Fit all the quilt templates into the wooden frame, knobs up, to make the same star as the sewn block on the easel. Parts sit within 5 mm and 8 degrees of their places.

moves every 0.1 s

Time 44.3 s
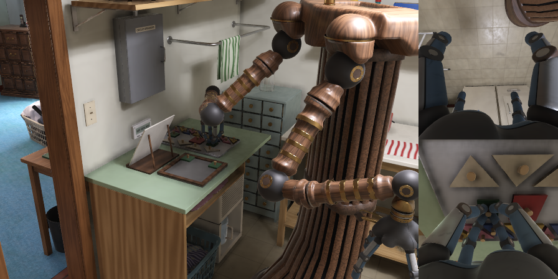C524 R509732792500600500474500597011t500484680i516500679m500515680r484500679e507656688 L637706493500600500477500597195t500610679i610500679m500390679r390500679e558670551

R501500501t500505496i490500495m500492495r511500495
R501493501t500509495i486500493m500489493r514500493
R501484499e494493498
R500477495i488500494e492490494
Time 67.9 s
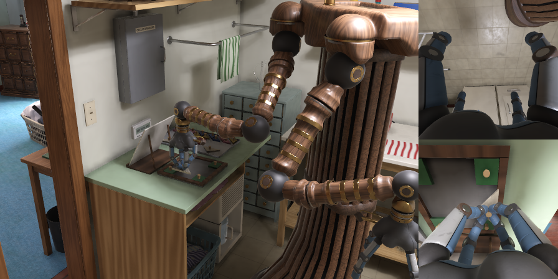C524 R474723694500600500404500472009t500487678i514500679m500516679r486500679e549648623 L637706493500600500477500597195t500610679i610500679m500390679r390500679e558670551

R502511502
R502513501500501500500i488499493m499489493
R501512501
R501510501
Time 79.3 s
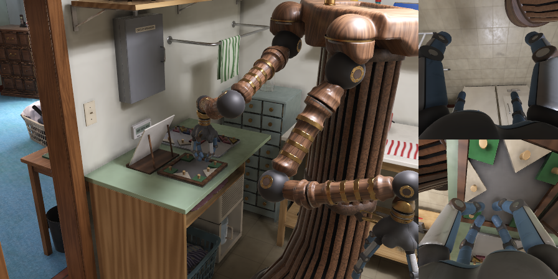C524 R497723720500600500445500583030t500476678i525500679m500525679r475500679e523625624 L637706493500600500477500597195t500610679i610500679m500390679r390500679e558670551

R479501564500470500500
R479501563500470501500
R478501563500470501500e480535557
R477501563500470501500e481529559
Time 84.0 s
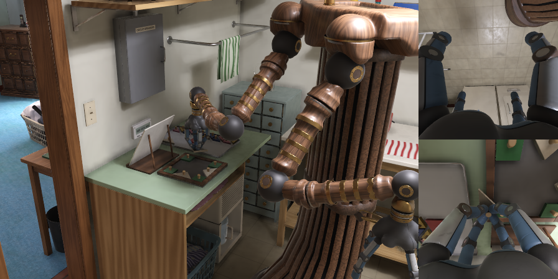C524 R488721747499600501404499473009t500486679i514500679m500515679r486500679e527657650 L637706493500600500477500597195t500610679i610500679m500390679r390500679e558670551

R520504454e529491461
R514505469
R507506484
R503505495
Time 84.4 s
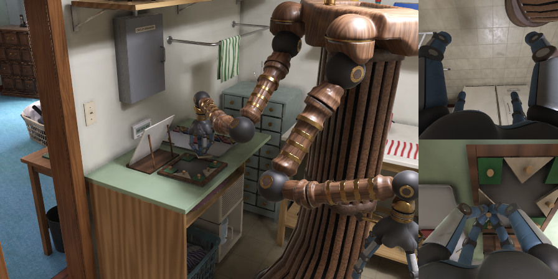C524 R494723732500600501404500473009t500486679i514500679m500515679r486500679e537655637 L637706493500600500477500597195t500610679i610500679m500390679r390500679e558670551

Rm500488494
R501501501
hold
hold
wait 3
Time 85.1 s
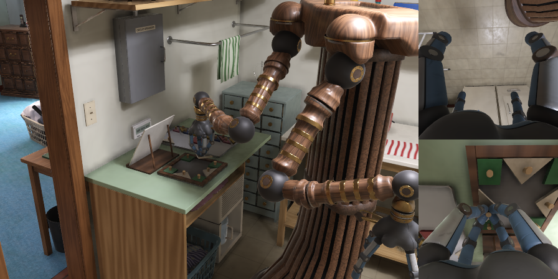C524 R495723732500600500404500473009t500486679i515500679m500515679r486500679e537655637 L637706493500600500477500597195t500610679i610500679m500390679r390500679e558670551

R501501501
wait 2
R501506502
R501511502
R502513501
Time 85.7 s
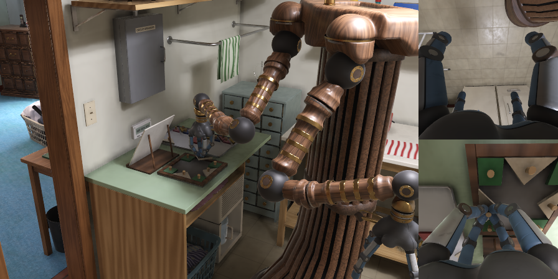C524 R495725732500600500404500473009t500486679i515500679m500515679r486500679e537655638 L637706493500600500477500597195t500610679i610500679m500390679r390500679e558670551

R502513501
R501511501
R500508501
R501507500
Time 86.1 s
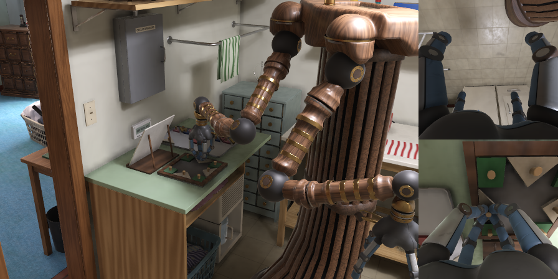C524 R495730732500600500404500473009t500486679i515500679m500515679r486500679e538657638 L637706493500600500477500597195t500610679i610500679m500390679r390500679e558670551

R501506501
R501505501
R501504501
hold
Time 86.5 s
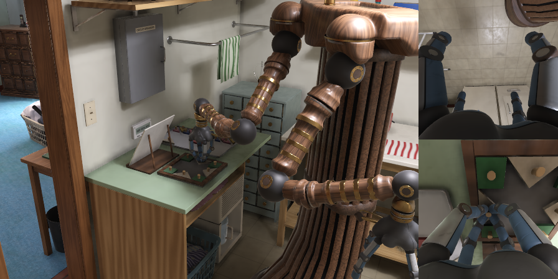C524 R495732732500600500404500473009t500486679i515500679m500515679r486500679e539657638 L637706493500600500477500597195t500610679i610500679m500390679r390500679e558670551

Rt500509495r511500494
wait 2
R501501501t500504498i494500497m500494497r506500497
R501500501t500499500i499500500m500499500r501500500
R501499501i501500500m500501500r499500500
Rt500499500i502500500m500502500r498500500
Rt500498499i502500499m500502499r498500499
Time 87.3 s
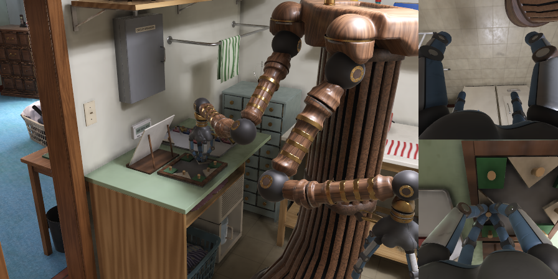C524 R495731732500600500404500473012t500485679i516500679m500516679r484500679e539657638 L637706493500600500477500597195t500610679i610500679m500390679r390500679e558670551

R501500501t500497499i503500499m500503499r497500499
Rt500491500i508500500m500509500r491500500
R501499501i508500500m500508500
R501495501
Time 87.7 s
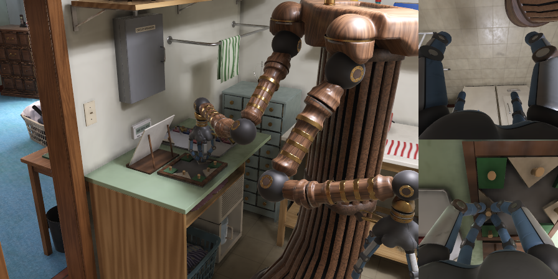C524 R495731732500600500404500473027t500477679i523500678m500523679r477500679e539657638 L637706493500600500477500597195t500610679i610500679m500390679r390500679e558670551

R500490501m500502500
R499486504e493496501
R497484511e488497506
R492490526500500501500e481503520
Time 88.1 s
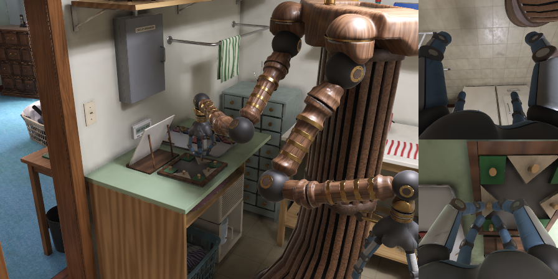C524 R494725733500600500404500473030t500475679i525500678m500525679r475500679e536656639 L637706493500600500477500597195t500610679i610500679m500390679r390500679e558670551

R487497540e475509533
R482501550501500501500e471510542
R478502553e470507546
R474501552501500502500e470502547
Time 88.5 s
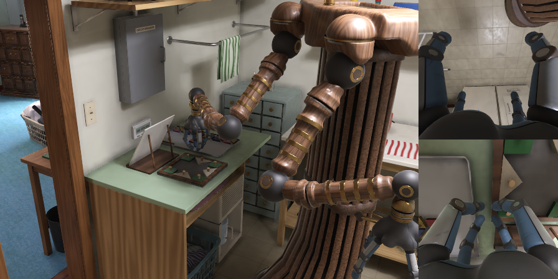C524 R486724754500600501404500473030t500475679i525500678m500525679r475500679e524659657 L637706493500600500477500597195t500610679i610500679m500390679r390500679e558670551

R471501551e470498546
R468501549501501503500e471494545
R465500546e472491543
R462500544e473487542
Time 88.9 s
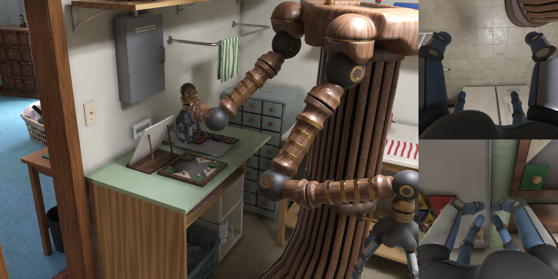C524 R473724776498600501404498474030t500475679i525500678m500525679r475500679e510657678 L637706493500600500477500597195t500610679i610500679m500390679r390500679e558670551

R460501543502500502500e475484542
R458500541502500503500e477482541
R459500539502500503500e479481541
R463502533
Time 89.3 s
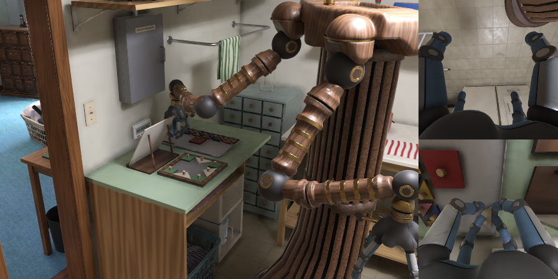C524 R457724792497600501404497474030t500475679i525500678m500525679r475500679e500649698 L637706493500600500477500597195t500610679i610500679m500390679r390500679e558670551

R469505526
R481507516
R491506506
R497504500501500502500
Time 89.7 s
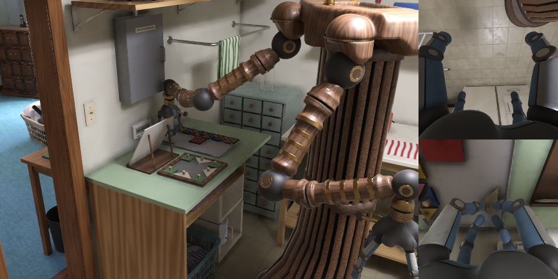C524 R446726802496600502404497474030t500475679i525500678m500525679r475500679e497645709 L637706494500600500477500597195t500610679i610500679m500390679r390500679e558670551

hold
R500500500
hold
hold
hold
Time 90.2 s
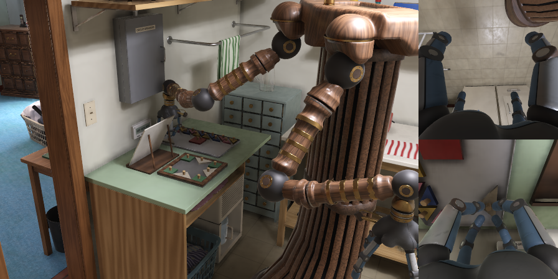C524 R446726802495600503404496474030t500475679i525500678m500525679r475500679e497645708 L637706493500600500477500597195t500610679i610500679m500390679r390500679e558670551

hold
hold
hold
R501500499
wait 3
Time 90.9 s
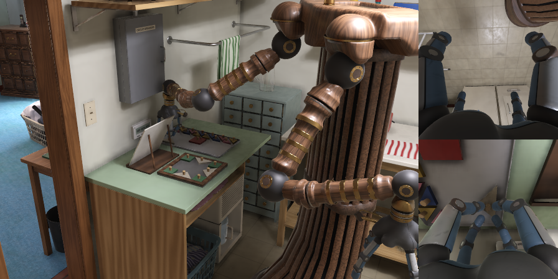C524 R446726802495600503404496474030t500475679i525500678m500525679r475500679e497645708 L637706493500600500477500597195t500610679i610500679m500390679r390500679e558670551

R501508500t500505500i496500501m500496501r506500500
R501515499
R501515500t500505500i495500500m500495500r506500500
R501509500t500505499i493500499m500493499r506500499
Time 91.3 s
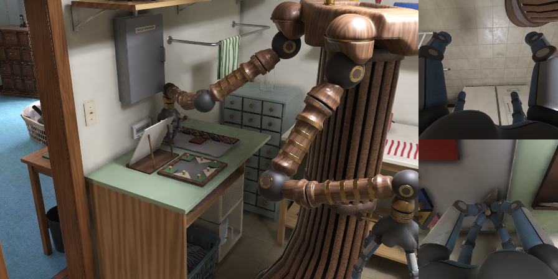C524 R445731802495600503404496474021t500481679i521500679m500521679r481500679e498647709 L637706494500600500477500597195t500610679i610500679m500390679r390500679e558670551

R502505500t500505500r506500500
Rt500505500i494500500m500494500r506500500
Rt500505500i495500500m500495500r506500500
Rt500501499i499500499m500498499r503500498
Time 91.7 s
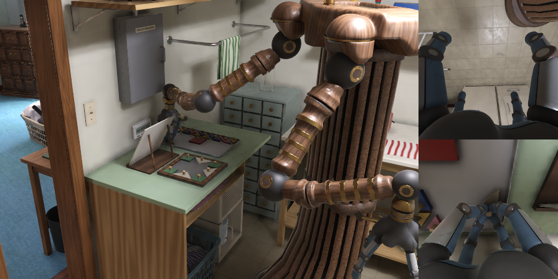C524 R446732801495600503404496474011t500485680i516500680m500516680r485500681e499647709 L637706493500600500477500597195t500610679i610500679m500390679r390500679e558670551

Rt500503497i494500496m500494496r507500495
R501499500t500507496i490500494m500490493r511500493
R501491500t500508496i488500493m499488493r513501493e496495497
R501482500r512501494e494492495
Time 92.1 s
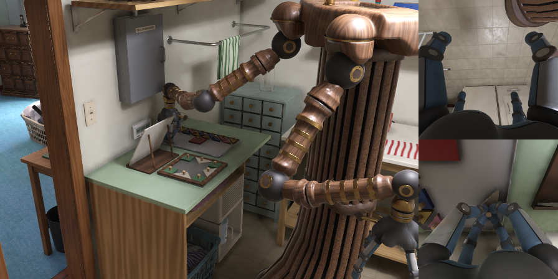C524 R446729802495600503404496474009t500486678i515500678m500515678r487500679e498647709 L637706494500600500477500597195t500610679i610500679m500390679r390500679e558670551

R504475497500502500500e495493490
R509474491500505500500m500489494e496495483
R521483480500510500500e502502470
R534494470500516500500e510510458
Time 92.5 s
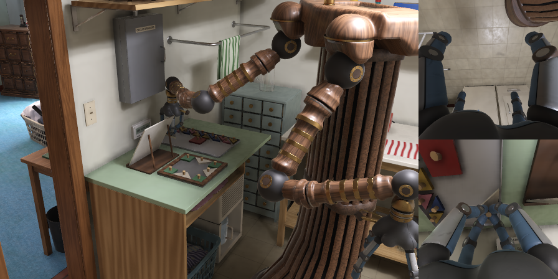C524 R452720795494600504401495485009t500486678i515500678m500515678r487500679e497645700 L637706494500600500477500597195t500610679i610500679m500390679r390500679e558670551

R544500464500521500500e515512451
R549501461499524499500e517510449
R549502458499526499500e517506449
R546502455499528499500e517500447
